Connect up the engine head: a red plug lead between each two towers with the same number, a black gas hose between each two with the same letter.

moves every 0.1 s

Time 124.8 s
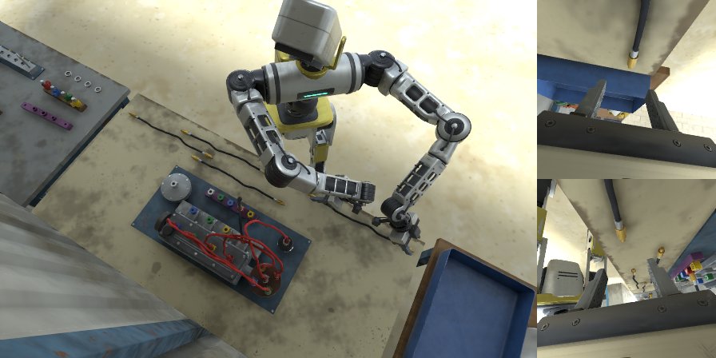C567 R544771354442575531454500411060e510701344 L627772304554576464555500583060e634695375

R500504500
hold
hold
R501505499500501500465 L500506501500499499465
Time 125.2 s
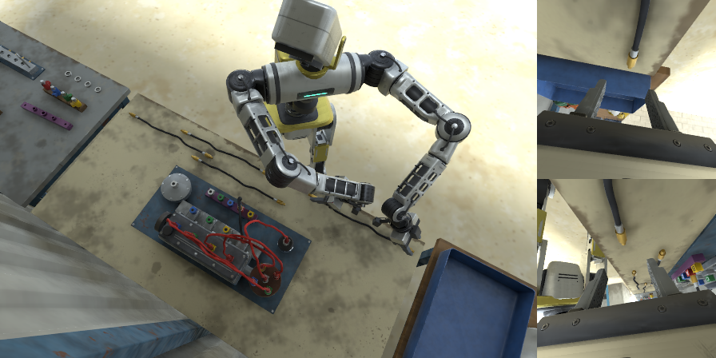C567 R544772354442575531454500411060e510702344 L627772304554576464555500583060e634695375

R501512499500502500500 L501512501500498499500
R501517499500502500500 L501516500500497499500
R501519499500502500500 L501517499499497500500
R501519499 L500519500499498500500
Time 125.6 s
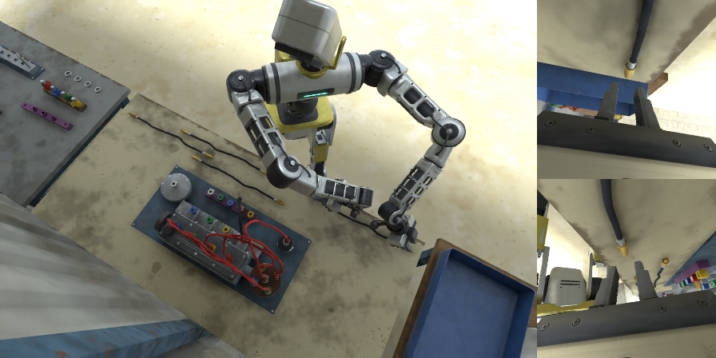C567 R544778354443575532451500413025e511706345 L628779304556575466552500585025e632699373

R500519500499501500500 L500519500
R500517500 L500516500
R500514500 L500513500
R501510500 L500509500500499500500
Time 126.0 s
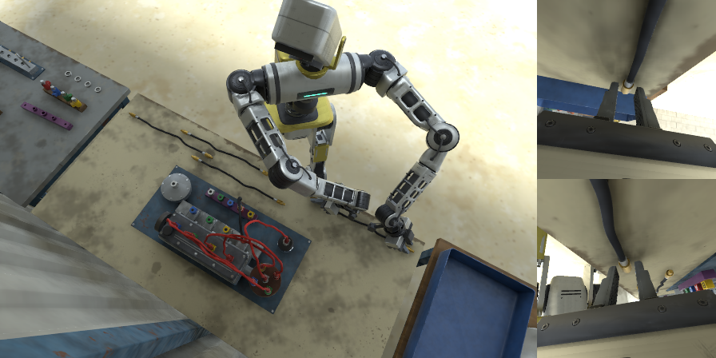C567 R544786354443575532450500413025e512711347 L628786304557575466551500586025e630704372

R500506500 L500506500
hold
L500502500
R499501500501500500475 L500502500500500500475
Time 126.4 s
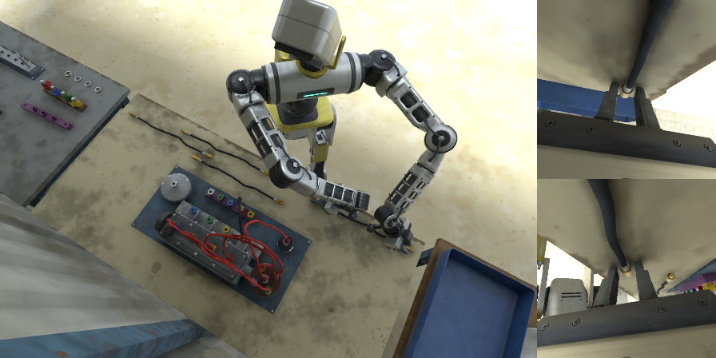C567 R544787354443576532450500413025e513712347 L628787304557575466550500586025e630705372

hold
hold
hold
hold
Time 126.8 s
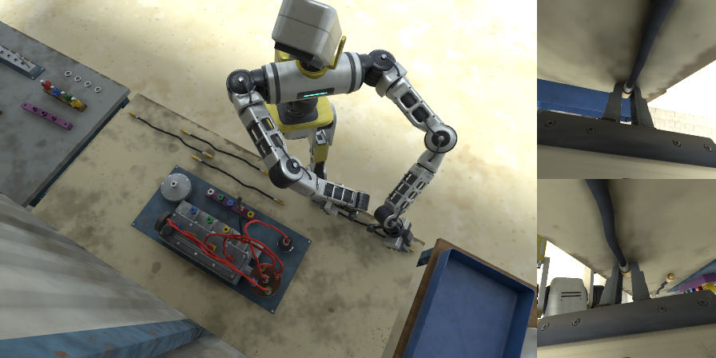C567 R544787354443575533450500413014e513712347 L628787304558575467550500587014e630705372

hold
R499492499498500498500e494486495 L497494501502500503500
R497481499497500495500 L494484503504500506500
R495469499496500492500 L490472505505499509500
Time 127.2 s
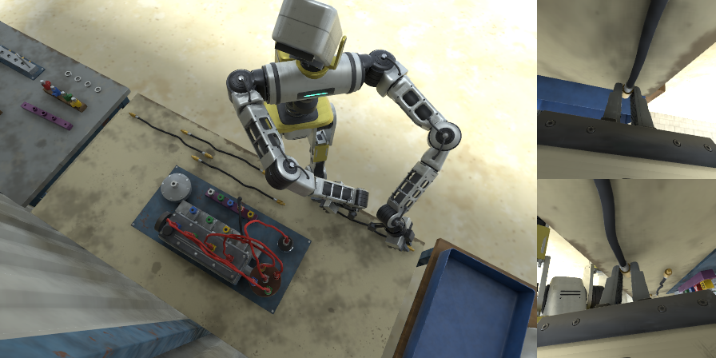C567 R543782353447579530451500413014e510707345 L626783305553579470550500587014e631702372

R492461499495500490500 L486467507506498511500
R488456498494500489500 L480464509507497513500
R484455498493499488500e457458490 L475464511508497515500e506479505
R481457498493499487500e453460495 L472466513509496515500e504482503
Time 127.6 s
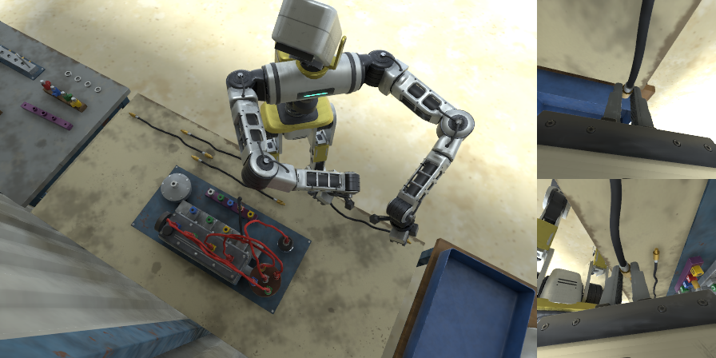C567 R538763353462590521452500413014e493691339 L617767309537591480546501589014e635693376

R479459498493499486500e450465499 L470469514509496516500e502486503
R476462497493500486500 L467472514508495516500
R474465496493500487500 L465474514507495516500
R471468496493499487500 L463478514507495516500
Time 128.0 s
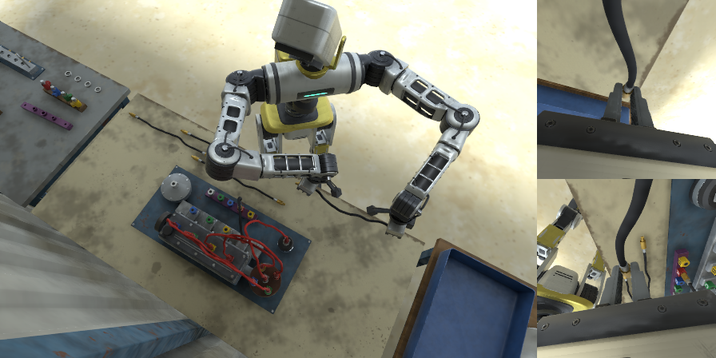C567 R527747351482598510452500412014e470678340 L602755316515599493540501592014e636688377

R469470495493499487500 L461480514507495516500
R467472494493500487500 L457481516507494516500
R465474494493500487500 L455483516506494516500e497498498
R462477493492500487500 L452485516506494516500e496499497
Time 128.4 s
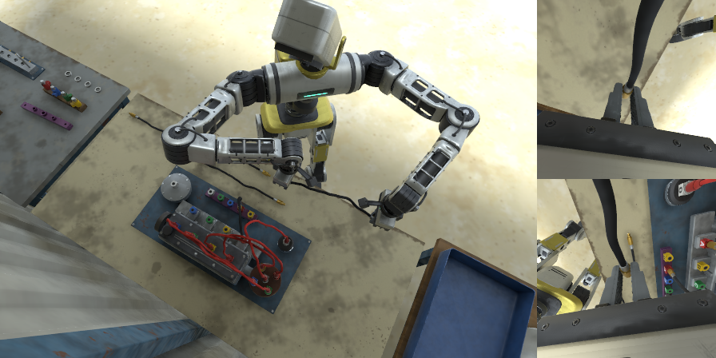C567 R512735349502600499453500412014e442675350 L584747322491600503532500595014e635688376

R460479492492500487500 L450486516505494517500e496503496
R460482491493500487500 L448489516505493516500e494503495
R461485490493501487500 L447491515504493515500
R461488488493501488500 L446492514503494515500
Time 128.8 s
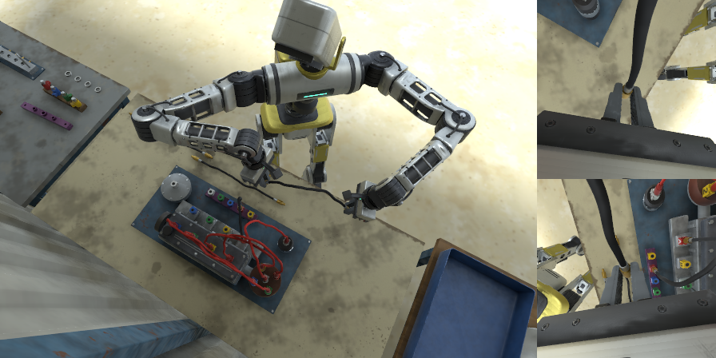C567 R497728345520597489452500412014e417684371 L564743328470595507523500597014e633689374

R462491487494501488500 L446494513503494514500
R465495487494501489500 L446496510503493513500e487508490
R467498486494502490500 L446497509502493512500e484506489
R469500485494502490500 L446498507501493512500e481506488
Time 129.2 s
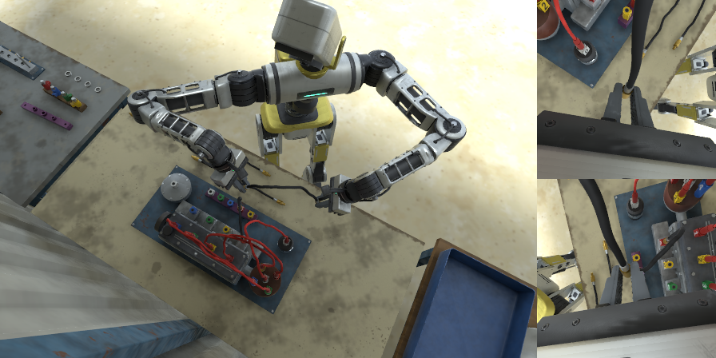C567 R480725338538590478451500413014e406695393 L537741333450586506512500599014e627692369

R471502485494501490500 L446499506501493511500e479506488
R473504484494502490500 L446500504500493511500
R476507483494502490500 L447503503500493510500
R479511482494502491500 L447505502500494510500
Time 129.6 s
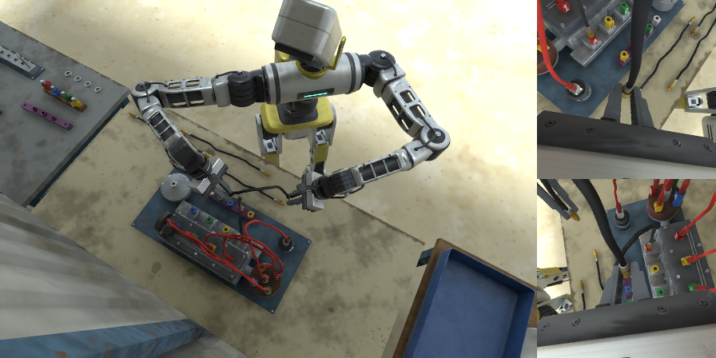C567 R469728331551581470449500414014e404701406 L513741335436577501501500600014e616696364

R481516481494502491500 L448508501500494509500
R484522480494502491500e501509511 L450515499500493508500e466507489
R487529481495503492500 L453521498499493507500
R491538482495503493500 L460529497499494506500
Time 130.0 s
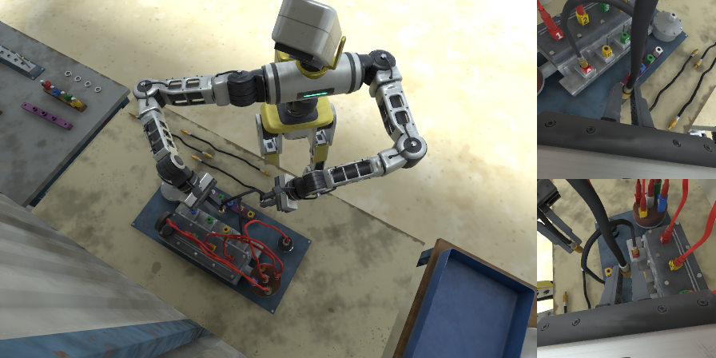C567 R462739323559571462446500416014e404705411 L492748335428569494492500600014e601700359

R495544483496503494500 L468535496499495505500
R500543486497502496500 L479536495499496503500
R503538490498501498500 L488532496
R503528494499501499500 L495524497499499500500
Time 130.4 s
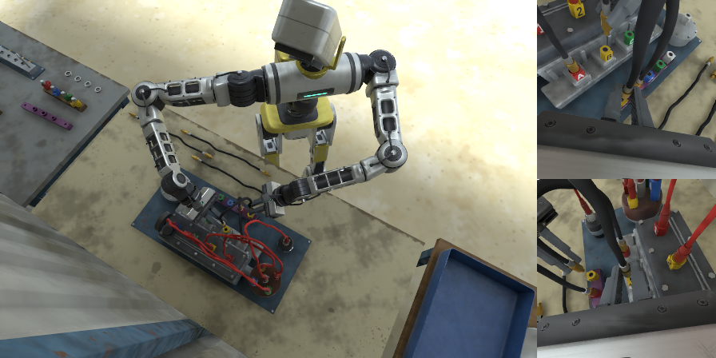C567 R462757317562566458444500417014e404703407 L483763333426566491487500599014e592710359

R502518497 L498516498500499500500
R501509499 L500509499500499500500
hold
hold
hold
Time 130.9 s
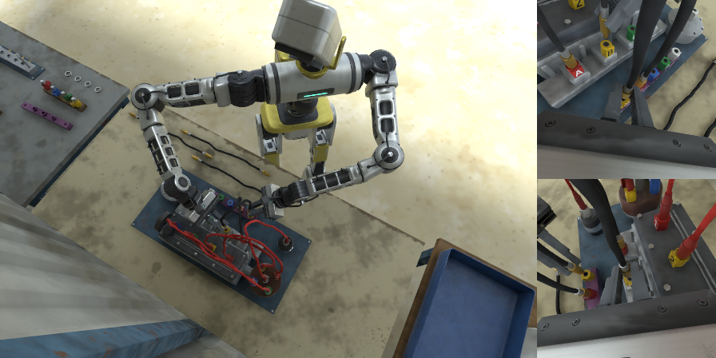C567 R462760317562566457443500418014e404702405 L483766333426566490486500599014e591713360

R501503500499501500500 L500501500
R501508500 L499503500500501501500
R500510501e500496495 L499507500
R500510500e500494494 L500509500500500500500
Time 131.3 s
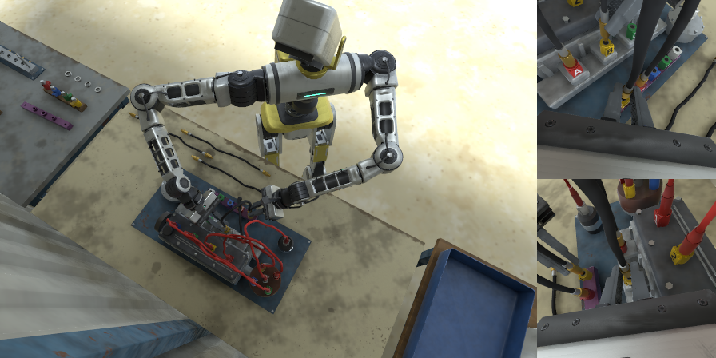C567 R463763317562565456443499418014e404702404 L483768333425565490487500599014e590715360

R500510500501500500500 L501510500
R500510501 L501511500501500499500
R499507501501500500500 L501508500
hold
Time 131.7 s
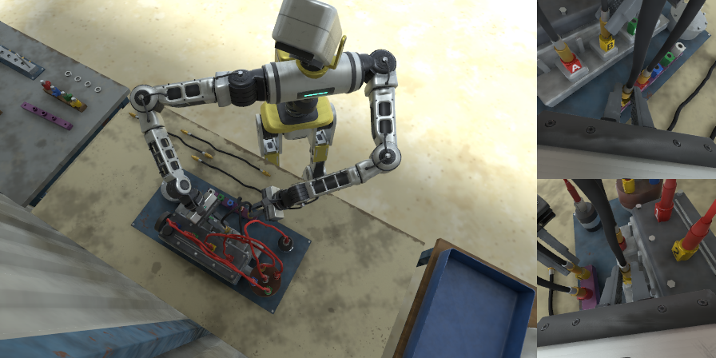C567 R462766317562565457443500418014e404701402 L483770333425565490487500599014e590717361

hold
hold
R499509501502500501500 L501510500500500498500e496499499
R499515501 L501516499501500497500
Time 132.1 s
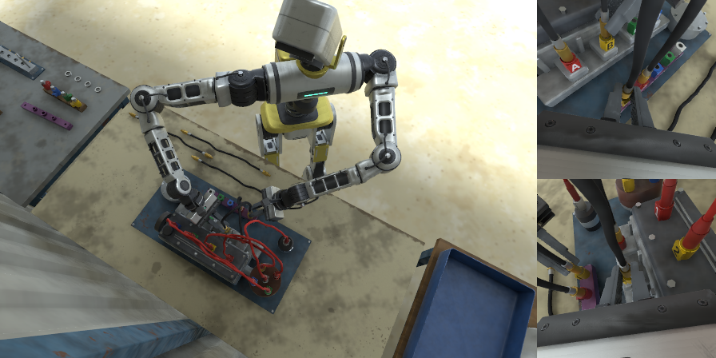C567 R463766317562565456442500418014e405701402 L483771333425565490487500599014e590716361

R498521502503500502500 L502522499501500496500
R497525502505500503500 L502526499502500495500
R497522503 L502523499
R497520503
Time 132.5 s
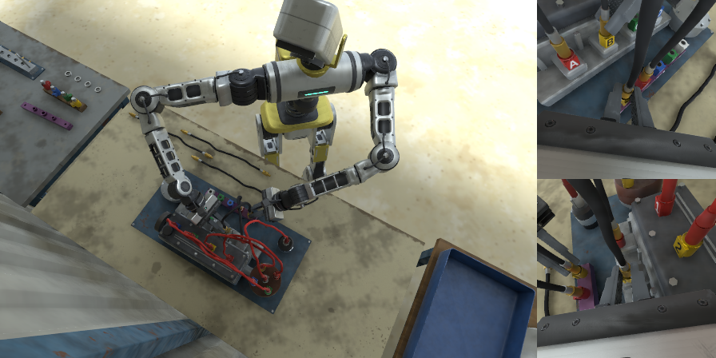C567 R462768317562565456442500418014e405700400 L483773333425565490487500599014e589718361

hold
hold
R499508501502499501500 L501509499501500497500
R501499500500499500500 L500499500500500499500
R501497500e499498502 L500497500
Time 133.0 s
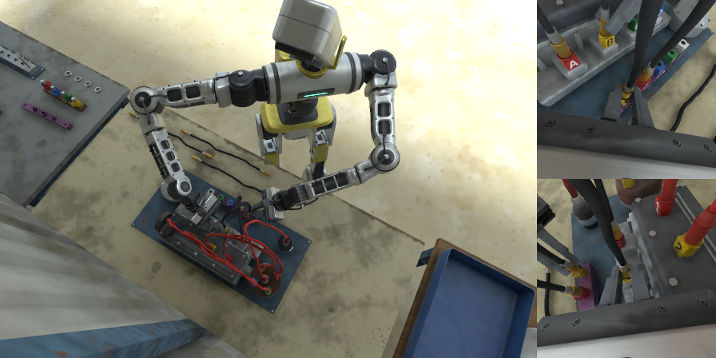C567 R463768317562565456443500418014e405701402 L483773333425565490487500599014e590718361

Re499495499
hold
hold
R500499500500500500500 L500500500500500500500
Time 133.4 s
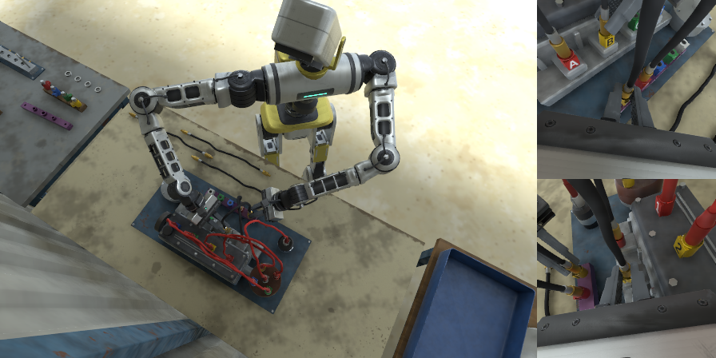C567 R463768317562566457443500418014e405700401 L483773333426566490487500599014e590717361

hold
hold
hold
R500500501500500500510 L500500501500500500510
R500500501500500500508 L500500500500500500508
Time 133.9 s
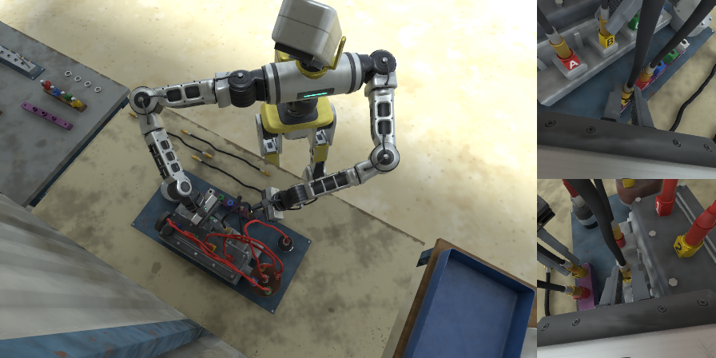C567 R463768317562566457443500418024e405700401 L483773333426566490487500599019e589717361

R500500501
L501501500
hold
R496495504 L506495501
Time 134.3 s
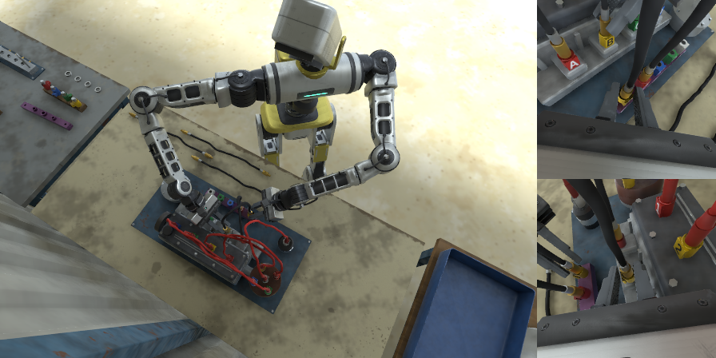C567 R462768317562566457443500418022e405700401 L483773333426566490487500599022e589717361

R490487508500499501500 L514487502
R486478513502497503500 L523481504500499495500
R485472518505494507500 L530479506501498490538
R489467522507492510500 L534480507502497486500
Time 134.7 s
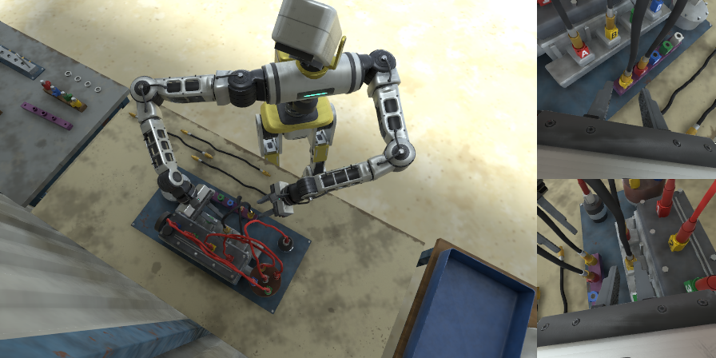C567 R456757324559572464448500415022e404700410 L494764335433573489485500599055e597709360

R496465523507491512538 L535483509503497484500e513462498
R504463524507491513500 L536487511503497483500
R509462525507491514500 L537490512504497483500
R513463524507490515500 L537492513504497483500
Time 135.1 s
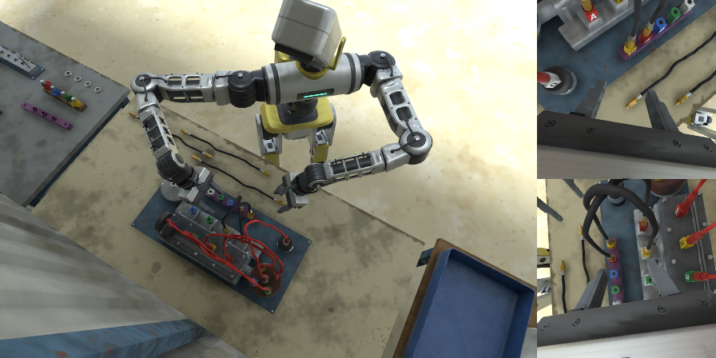C567 R458741334547586479460499409060e404700413 L510759340453588490480500598060e603694360

R515466522506490514500 L538494513504497483500
R516470520506490514500 L539497513504497483500e506477504
R517474519506490514500 L539498514504497483500e506477505
R517480516505490515500 L539499514504497483500e505481505
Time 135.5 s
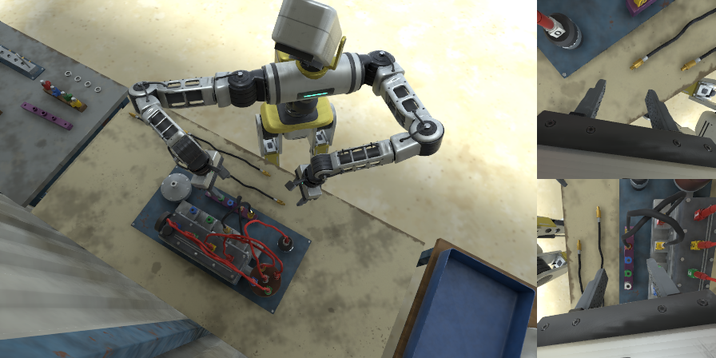C567 R465728343529595492473500404060e404697403 L526757346477597494475500597060e607684362

R517486514504491515500 L539501514505497483500e504486504
R516492511503491515500 L539501514505497483500e504487504
R515498508503491514500 L539503515505497483500e503488504
R516504506503490515500 L539505514505497484500e503490504
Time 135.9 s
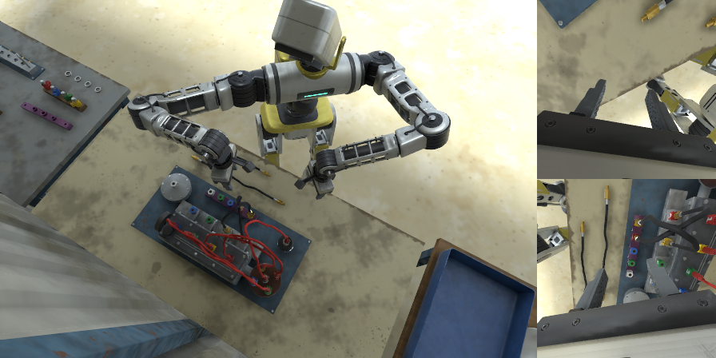C567 R471725347510599498485499401060e408693387 L541758351499600499471500596060e609678364

R516508505502490515500 L539505514505497484500
R517513504501491515500e520490463 L539506514506497484500
R517518502501491515500e522491463 L538508514506497483500
R517524501500491515500 L538510514506497483500
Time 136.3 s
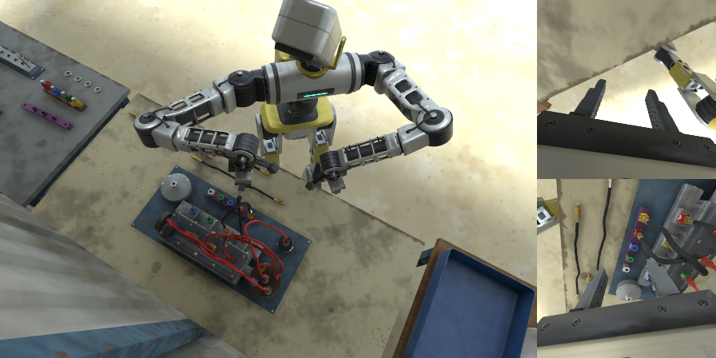C567 R479732349484599499501499400060e417689370 L560761358526596509466500594060e610675365

R519528500500491515500e531497461 L538510514506497484500
R520533499499491514500e536492463 L539511514506496484500
R520537499498491514500e544487464 L539513514506497484500
R519541498498491514500e548491465 L536513514506497485500
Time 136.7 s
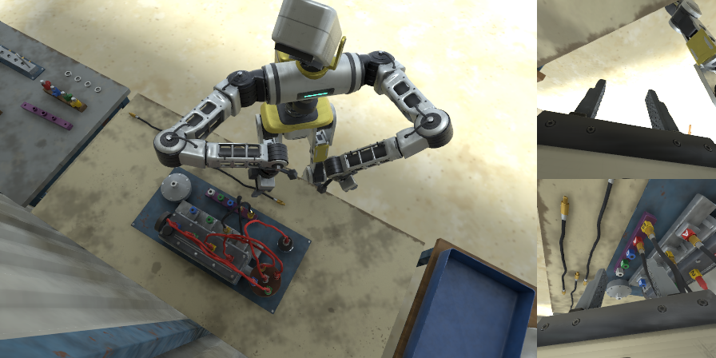C567 R487747348463593494515499401060e434686353 L577766365547586520462500592060e610677364

R518544497498492512500e550504469 L533513512505497487500
R516542498498494510500 L528512510504498489500
R513537498498495507500 L522510508504499492500
R509528499499496505500 L514508505503499495500e507512499
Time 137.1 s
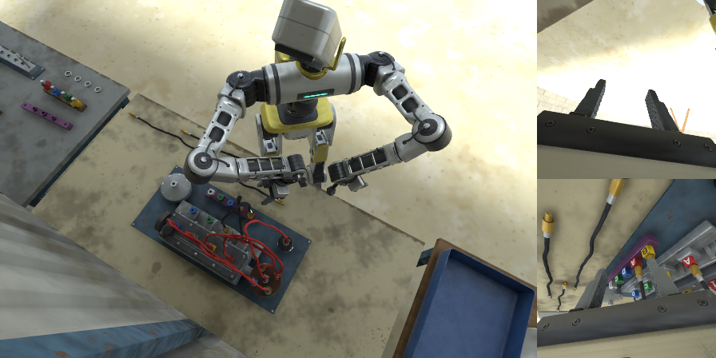C567 R494765347451586487524499403060e453691342 L588771369558577526459500591060e611681364

R506519499 L509506503501499496500e507514499
R503510499500499501500 L504503502e505508500
hold
hold
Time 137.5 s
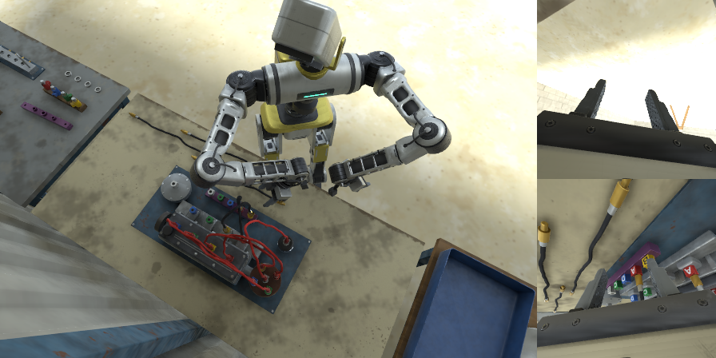C567 R495769347449585487525500403060e457694340 L590772369560576527458500591060e613685363

hold
hold
B500500496
B500500488
R500500500 L500500500 B500500478
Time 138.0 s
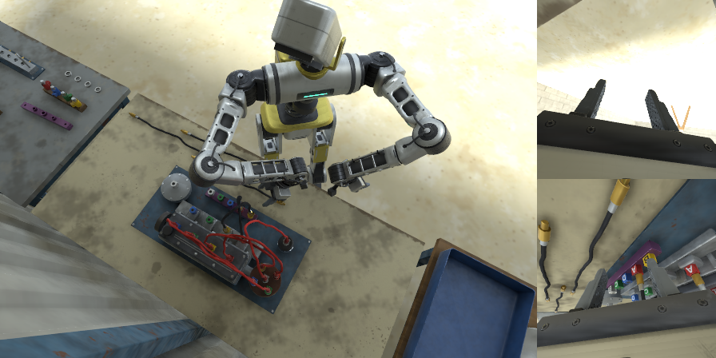C567 R494768348449585488524500403060e456694341 L589772368560576526460500592060e612685362

B500500468
B500500459
R499500500 L499500499 B500500451
B500500443
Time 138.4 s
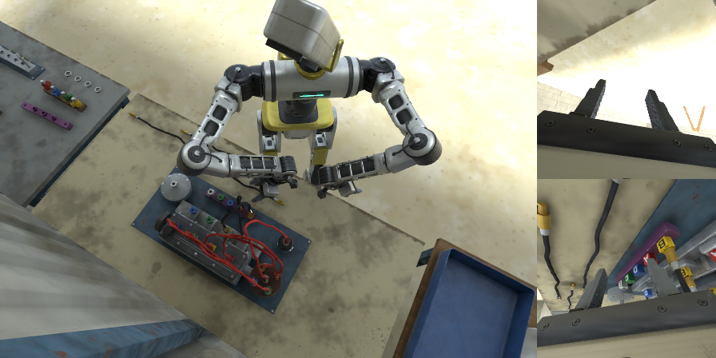C567 R483768353448585494512500401060e445694351 L581772362563576519471501596060e602685353

B500500436
B500500430
R500500501 B500500426
B500500423
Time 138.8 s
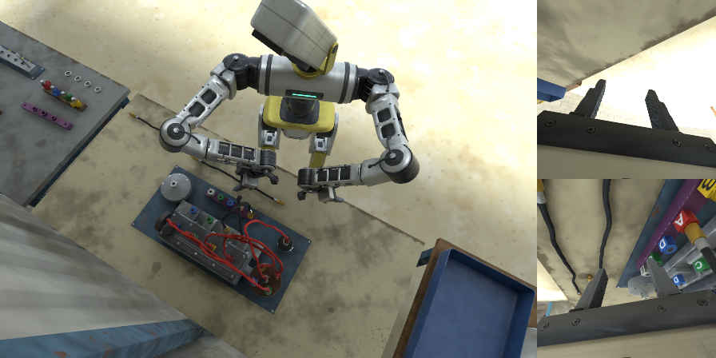C567 R467768364448585504491500400060e430694371 L564772353565576505491500600060e584685340

B500500421
B500500420
B500500420
B500500422
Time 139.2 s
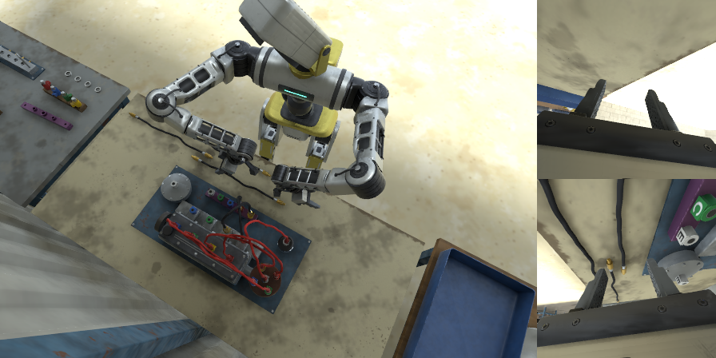C567 R452768382451585517467500405060e417694397 L544772347565575489516500599060e559685330

B500500425
B500500430
B500500435
B500500442
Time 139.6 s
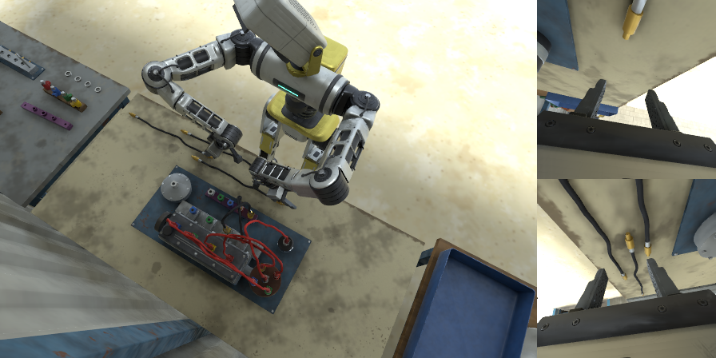C567 R443768400455585527448500415060e412694422 L525772346561575476537500593060e536685326

B500500449
B500500458
R500500499 B500500467
L501500500 B500500476
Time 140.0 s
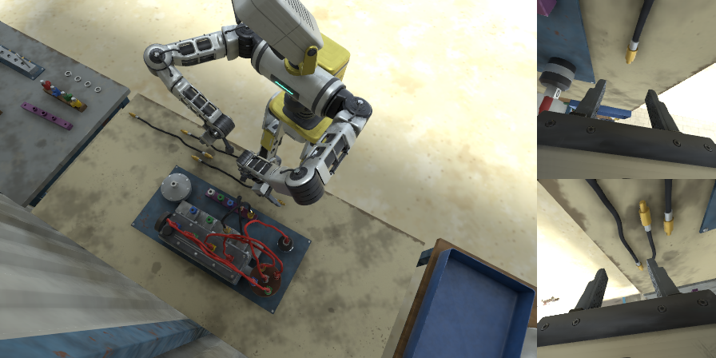C567 R439768412459585533437500422060e411694438 L513772348557575468549500587060e522685326

B500500485
hold
R500500499
hold
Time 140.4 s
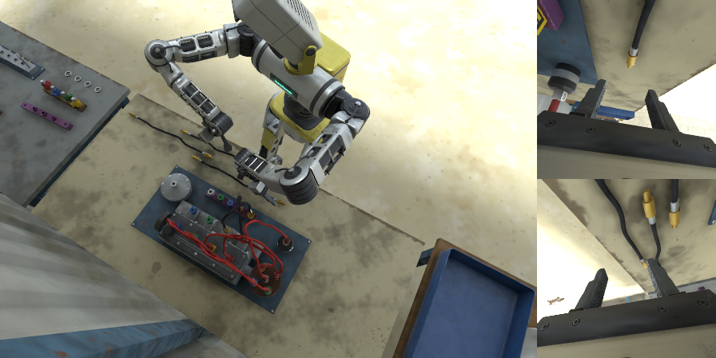C567 R438768414460585534435500424060e411694441 L511772348556576466551500586060e519685327

hold
hold
R496498495501499501500
R491496489502497502500 L499500500
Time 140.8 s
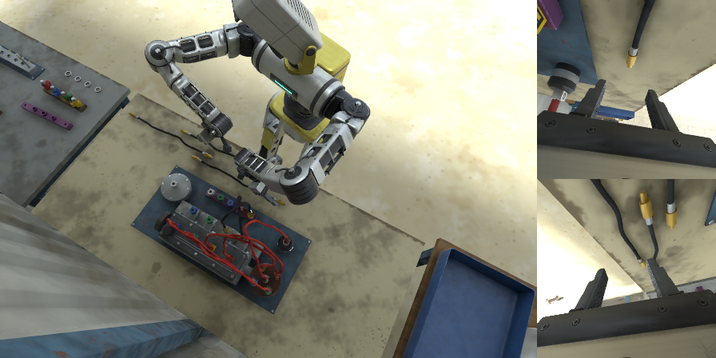C567 R437768412459585534436500423060e412694440 L511772349556576466551501586060e519685327

R485497480503494504500 L498500500
R479500474504492506500 L497500501500501500500
R477506472505492507500
R479511474504492506500 L498500501500501500500
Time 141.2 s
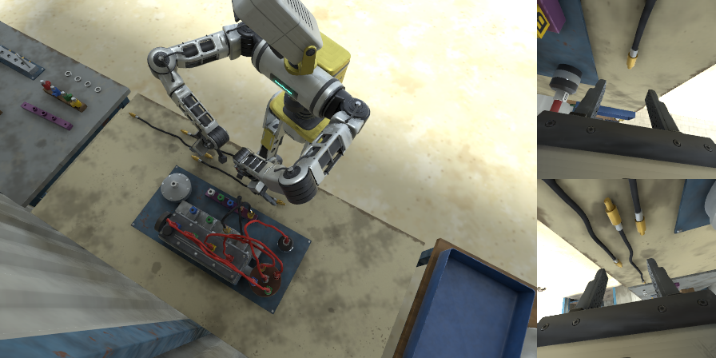C567 R429769401448578535445500417060e414694433 L510772349556576466552501586060e518685327

R485511480503494505500 L498501501
R490509487502496503500
R495505494
hold
